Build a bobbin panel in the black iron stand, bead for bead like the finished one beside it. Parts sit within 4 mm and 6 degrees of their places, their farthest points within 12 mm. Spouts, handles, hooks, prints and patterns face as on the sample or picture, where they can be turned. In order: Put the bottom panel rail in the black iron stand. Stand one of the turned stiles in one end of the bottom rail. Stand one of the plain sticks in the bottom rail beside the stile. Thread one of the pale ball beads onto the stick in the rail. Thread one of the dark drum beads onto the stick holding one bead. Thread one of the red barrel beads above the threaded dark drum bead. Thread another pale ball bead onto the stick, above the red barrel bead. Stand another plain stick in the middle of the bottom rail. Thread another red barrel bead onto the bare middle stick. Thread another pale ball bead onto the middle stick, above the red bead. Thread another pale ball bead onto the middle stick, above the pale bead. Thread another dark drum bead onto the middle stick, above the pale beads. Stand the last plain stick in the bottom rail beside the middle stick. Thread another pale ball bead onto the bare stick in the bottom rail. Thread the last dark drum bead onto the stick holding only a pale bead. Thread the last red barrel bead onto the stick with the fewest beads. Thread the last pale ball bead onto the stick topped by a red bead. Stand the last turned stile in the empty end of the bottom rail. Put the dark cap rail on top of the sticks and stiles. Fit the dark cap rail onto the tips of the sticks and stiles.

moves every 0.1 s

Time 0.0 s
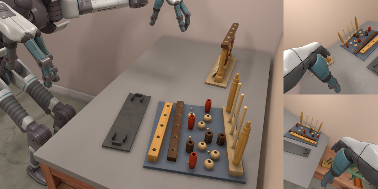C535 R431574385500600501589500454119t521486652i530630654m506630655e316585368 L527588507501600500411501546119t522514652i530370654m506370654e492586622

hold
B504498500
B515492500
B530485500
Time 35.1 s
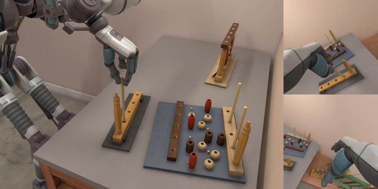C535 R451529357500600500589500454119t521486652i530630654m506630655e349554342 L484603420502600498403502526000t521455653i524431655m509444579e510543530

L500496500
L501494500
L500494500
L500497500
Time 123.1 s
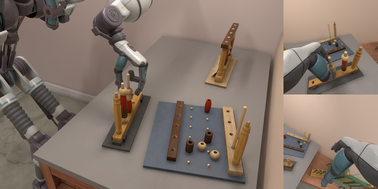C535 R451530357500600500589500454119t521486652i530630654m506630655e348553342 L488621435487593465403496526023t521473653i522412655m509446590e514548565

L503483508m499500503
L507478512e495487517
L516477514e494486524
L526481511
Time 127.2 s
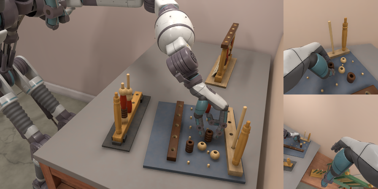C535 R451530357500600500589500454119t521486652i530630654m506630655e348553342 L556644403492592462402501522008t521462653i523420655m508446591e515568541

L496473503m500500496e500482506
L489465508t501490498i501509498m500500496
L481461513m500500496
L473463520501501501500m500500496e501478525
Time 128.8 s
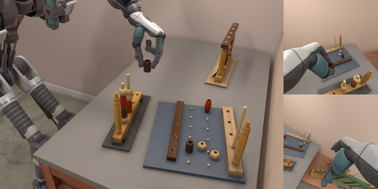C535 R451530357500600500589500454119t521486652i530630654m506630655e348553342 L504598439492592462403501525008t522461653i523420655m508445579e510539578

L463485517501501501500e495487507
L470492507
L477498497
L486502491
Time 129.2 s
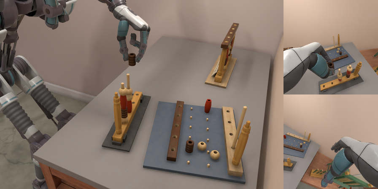C535 R451529357500600500589500454119t521486652i530630654m506630655e348553342 L490594442491592463403501525008t522461653i523420655m508445579e509535578

L493504491
L498503495
hold
hold
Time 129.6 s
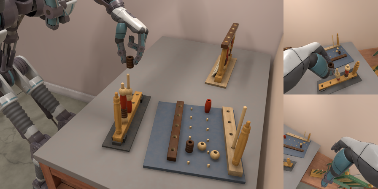C535 R451530357500600500589500454119t521486652i530630654m506630655e348553342 L489595441491593463403500525008t522461653i523420655m508445579e510535575

hold
hold
L500500499
hold
hold
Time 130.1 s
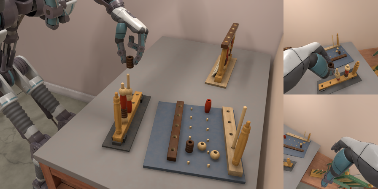C535 R451530357500600500589500454119t521486652i530630654m506630655e348553342 L489594440491593463403500525008t522461653i523420655m508445579e510535575

L499501497
L498502493
L496503488499500500500
L495504485498500500500e502500485
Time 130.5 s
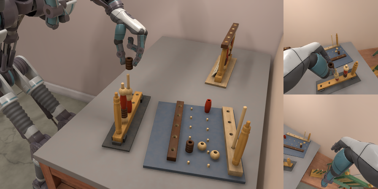C535 R451529357500600500589500454119t521486652i530630654m506630655e348553342 L488595439491592463403500525008t522461653i523420655m508445579e510535572

L497507488e502501488
L498509494e502503493
L500511499e502506497
L500511501e502507499
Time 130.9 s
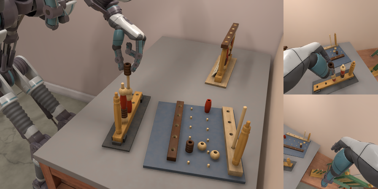C535 R451530357500600500589500454119t521486652i530630654m506630655e348553342 L487598434490592462403501525008t522461653i523420655m508445579e511536568

L500515501e502508498
L499520500e503511497
L499525500e504515497
L500526500e504513498
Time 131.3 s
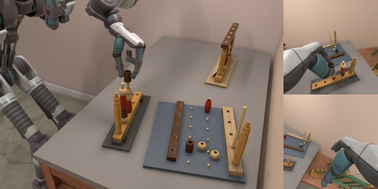C535 R451530357500600500589500454119t521486652i530630654m506630655e348553342 L487606435490592462403501525008t522461653i523420655m508445579e512541567

L500520500e503510498
L500512500t501493498i501507498
L499506500t500498499i500502499
L500503500t500501500i500499500
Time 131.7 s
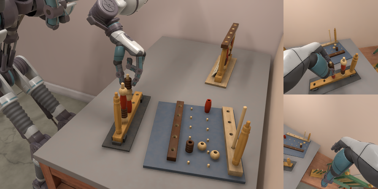C535 R451530357500600500589500454119t521486652i530630654m506630655e348553342 L487612435490592462403501525008t522461653i523420655m508445579e513544566

hold
Lt500501500i500499500
L500500500t500501500
Lt500503500i499497500
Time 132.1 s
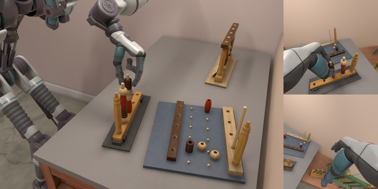C535 R451530357500600500589500454119t521486652i530630654m506630655e348553342 L487613435490592462403501525011t521463653i523418655m508445579e513544566

Lt500507500i499494500m500501504
Lm500501508
Li500498500m500502509
L500499501i500501500m500500508
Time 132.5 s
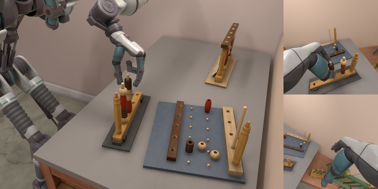C535 R451530357500600500589500454119t521486652i530630654m506630655e348553342 L487613435490592462403501525019t521470653i522413655m509447588e513544566

L500495503m500499506
L502489506m500500503
L504480510m500499502
L509473511e494483520
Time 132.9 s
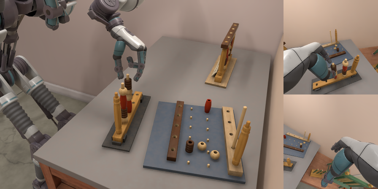C535 R451530357500600501589500454119t521486652i530630654m506630655e348553342 L488607438491592462403501525019t521470653i522414655m509446592e512543570

L520467506502499500500
L531467497503498500500
L541472485505497500500e497484493
L547479477506496499500t500497500i500503500e498484479
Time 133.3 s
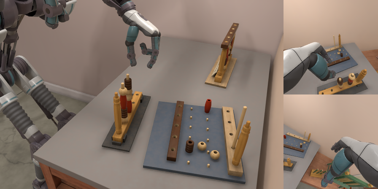C535 R451529357500600500589500454119t521486652i530630654m506630655e348553342 L499596437491593465403500523019t521470653i522414655m509445592e510535573

L549484471507495499500t500494500i501506500e499485469
L548488469507495498500e500489465
L548490467507495498500t500497499i500503499e499490459
L548492467508495498500t500500499i500501500
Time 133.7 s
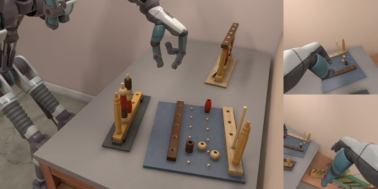C535 R451529357500600500589500454119t521486652i530630654m506630655e348553342 L522590423495597476401498516011t521464653i523420654m509445593e510530558

L547494466508494498500t500499500i500501500
L547496464508494498500t500496499i500504499m500500499e495497449
L547497464508494498500t501492499i501508498m500501496e492496446
L547497464507495497500t500492498i501508498e491501444
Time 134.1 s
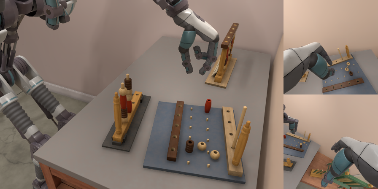C535 R451529357500600500589500454119t521486652i530630654m506630655e348553342 L542587409497599487400498508002t522459652i524426653m509446590e508529537

L547499464507495497500m500500496e489507443
L547502464506495497500t499506502i499494502m500500503e486510440
L546505465506496497500m500500503e483513439
L542510468505497497500e482518442
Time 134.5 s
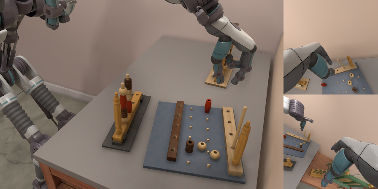C535 R451529357500600500589500454119t521486652i530630654m506630655e348553342 L561588396499600497400499502007t521462653i523422655m509446591e502532513

L532517475503497498500t500502500m500499502e485522454
L522522484i500499500e491521470
L512519492e496513488
L505514498
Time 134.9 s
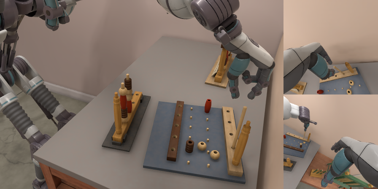C535 R451530357500600500589500454119t521486652i530630654m506630655e348553342 L569595390499600499400499500009t521463653i523421655m509445593e498540498

L501507500
hold
hold
hold
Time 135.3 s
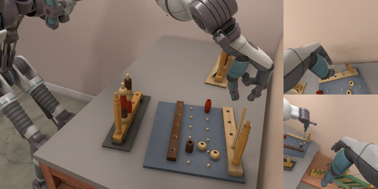C535 R451529357500600500589500454119t521486652i530630654m506630655e348553342 L569596390500600498400500500010t521463653i523420655m509445593e498541498

hold
hold
L502503501
L504506500501500499500
L506513499
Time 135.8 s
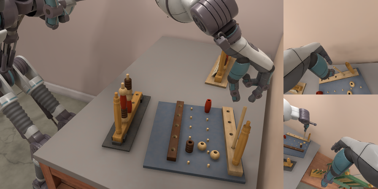C535 R451529357500600500589500454119t521486652i530630654m506630655e348553342 L570598390501600499400501500010t521463653i523420655m509445593e498542498

L506519499502501499500
L505523500
L502522500t500499500i500502500
L500516500t500495500i500505500
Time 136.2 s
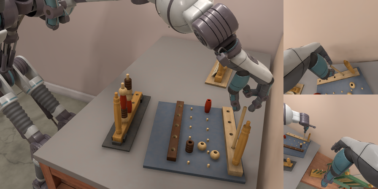C535 R451530357500600500589500454119t521486652i530630654m506630655e348553342 L572607390502600501400502500009t521463653i523422655m509445593e498547497

L500510500
L500505500t500496500i501505500
Lt500496500i501505500
Lt500496500i501505500
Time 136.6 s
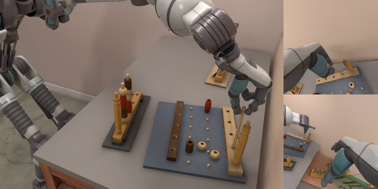C535 R451529357500600500589500454119t521486652i530630654m506630655e348553342 L572609390502600501400502500000t521457653i524428655m509445593e499548497

Lt500496500i500505500
L500499500t500499500i500502500
L500495500t501496498i501505498m500500499
L500490500t501492497i501508497m500501496
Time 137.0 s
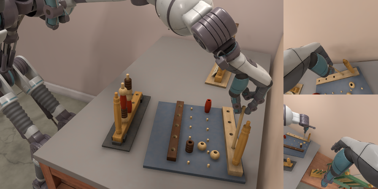C535 R451530357500600500589500454119t521486652i530630654m506630655e348553342 L572608390502600501400502500000t521456653i524430655m509445593e499548497

L499481501t501491497i501509497e498487500
L496473502m500500496e498483504
L487468508t501491498m500500496e502476516
L477471517500501501500m500500496
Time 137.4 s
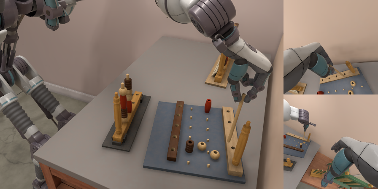C535 R451530357500600501589500454119t521486652i530630654m506630655e348553342 L568597392502600500400502501000t521455653i524430655m509446586e499541499

L468476525500502501500m500500496
L461483531500503501500e513474547
L456489533500504501500m500500496
L455492533501505501500
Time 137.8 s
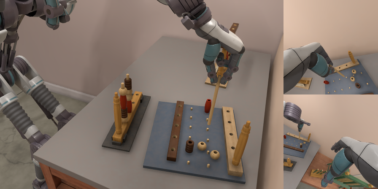C535 R451529357500600501589500454119t521486652i530630654m506630655e348553342 L552590404502600500400502505000t521455653i524430655m509446582e504531518

L454495533501505501500m500500497e508486543
L455496533501505502500m500499498e505485540
L455497534501505502500e504488538
L454497534501505502500e503491535
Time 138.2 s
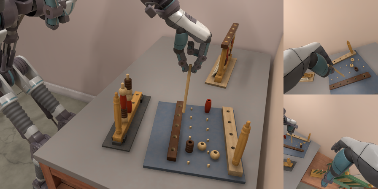C535 R451530357500600501589500454119t521486652i530630654m506630655e348553342 L533589417502600500401502513000t521455653i524430655m509445579e506525535

L454498534500505501500e501490534
L455499533500505501500e500491532
L455500533501504502500e499491530
L455500533501504502500e499493528
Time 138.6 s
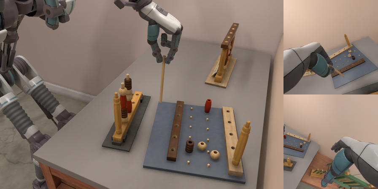C535 R451529357500600501589500454119t521486652i530630654m506630655e348553342 L515588431502600499402502519000t521455653i524430655m509445579e506521549

L454502533501504502500e499495527
L455504533501504501500e499497524
L457509532501504501500e499499520
L462514528501503501500e500501516
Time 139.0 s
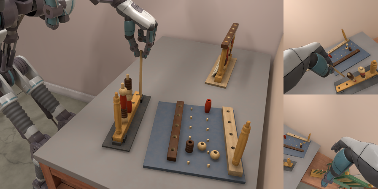C535 R451529357500600501589500454119t521486652i530630654m506630655e348553342 L497590444502600499403502525000t521455653i524430655m509445579e506519559

L472521520e502505508
L484525512e504509502
L493522505e504509498
L497515501e503506497
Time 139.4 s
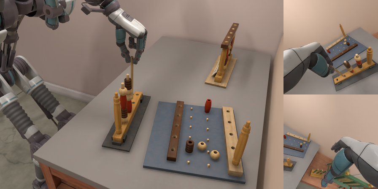C535 R451530357500600500589500454119t521486652i530630654m506630655e348553342 L490599448501600499403501525000t521455653i524430655m509445579e507522561

L499507500
hold
hold
hold
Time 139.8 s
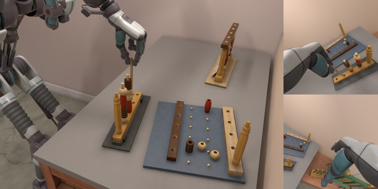C535 R451529357500600500589500454119t521486652i530630654m506630655e348553342 L490600448501600500403501525000t521455653i524430655m509445579e507523560

hold
L501501500500501499500
L500502499500501497500
L500504499500500497500
L500505499500500497500
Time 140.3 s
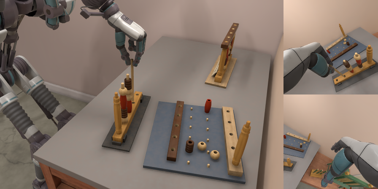C535 R451529357500600500589500454119t521486652i530630654m506630655e348553342 L491601448504600500403504526000t521455653i524430655m509445579e507523559

L500506500
L500506500500500499500
L500504500
hold
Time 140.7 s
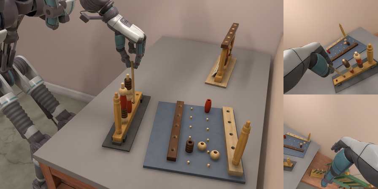C535 R451529357500600500589500454119t521486652i530630654m506630655e348553342 L491603448506600500404505526000t521455653i524430655m509445579e508524558

hold
L500503500t501490497i502511496
L500504500t502486495i503515494
L500504500t502485495i503516494
hold
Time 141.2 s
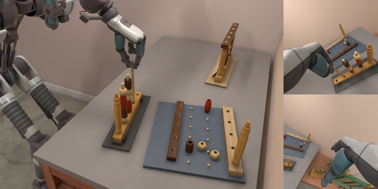C535 R451529357500600500589500454119t521486652i530630654m506630655e348553342 L491603448506600499404506526000t521454653i525431655m509445579e508524558

hold
L501501500
L500499500
L499497499
L498496498
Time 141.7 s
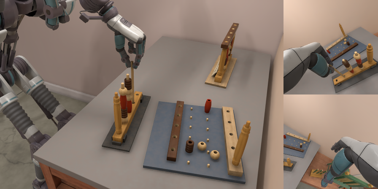C535 R451530357500600500589500454119t521486652i530630654m506630655e348553342 L490603448505600500404505526000t521454653i525430655m509445579e508524558

hold
hold
hold
hold
L501500500
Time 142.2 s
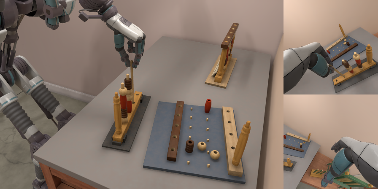C535 R451529357500600500589500454119t521486652i530630654m506630655e348553342 L490602448505600500404505526000t521454653i525430655m509445579e508523557

L502500500
L501502500
L500503500
L500503500
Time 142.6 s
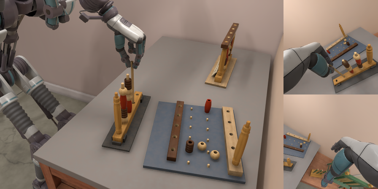C535 R451529357500600500589500454119t521486652i530630654m506630655e348553342 L490603448505600500404505526000t521454653i525430655m509445579e508524558

L500502500e499498499
hold
hold
L500501500
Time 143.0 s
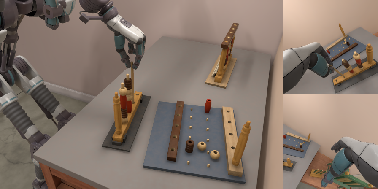C535 R451529357500600500589500454119t521486652i530630654m506630655e348553342 L490603448506600500404505526000t521454653i525430655m509445579e508523557

L500502500
L501503500
L500503500
L500502500
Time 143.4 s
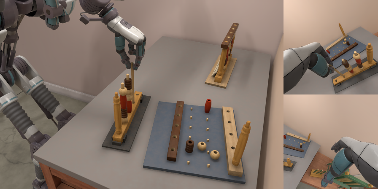C535 R451529357500600500589500454119t521486652i530630654m506630655e348553342 L491604448505600500404505526000t521454653i525431655m509445579e508524557

hold
hold
L500502500t504478491i504523490
Lt503479492i503521491
Lt501493498i499508497
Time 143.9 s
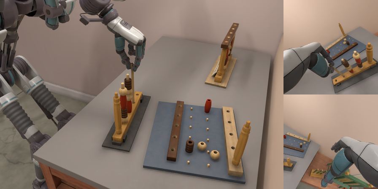C535 R451530357500600500589500454119t521486652i530630654m506630655e348553342 L491605448506600500404505526000t520453652i530432655m509445579e508524557

L500499500t501502501i496499500
Li499499500
Lt503501500i499499500
L500496500t502501500i499499500
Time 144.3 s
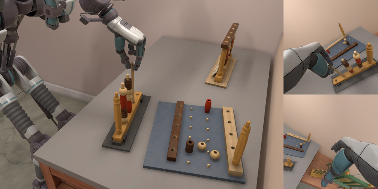C535 R451529357500600500589500454119t521486652i530630654m506630655e348553342 L490605448505600500404505526000t520456653i525429655m509445579e508524557

L500491500t501503500i499497500
L499483501t501507500i499492500m500500502
L496479501m500503505e495487504
L490481503t500504500i499495500m500501508e494486502
